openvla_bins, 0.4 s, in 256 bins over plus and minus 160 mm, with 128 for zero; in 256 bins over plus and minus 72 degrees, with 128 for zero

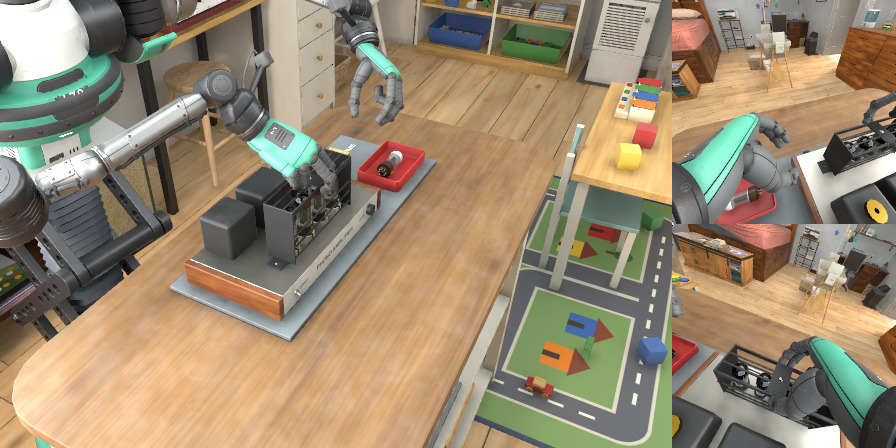R -45 -77 1040, 19 55 81, 87 28 -40, 50, tips 15 14 124, 24 79 125, 6 79 125, -10 43 56, -22 42 51. L 63 -211 1178, -28 95 9, -87 -30 39, 40, tips 15 -19 124, 24 -74 125, 6 -74 125, -10 -40 66, -22 -39 60. Base. Camera 738, 0 -80 -60

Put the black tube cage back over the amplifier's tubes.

127 130 129 128 128 128 94 128 128 128 128 128 128 128 128 128 128 128 128 128 128 128 128 128 128 128 128 128 106 128 128 128 128 128 128 128 128 128 128 128 128 128 128 128 128 128 128
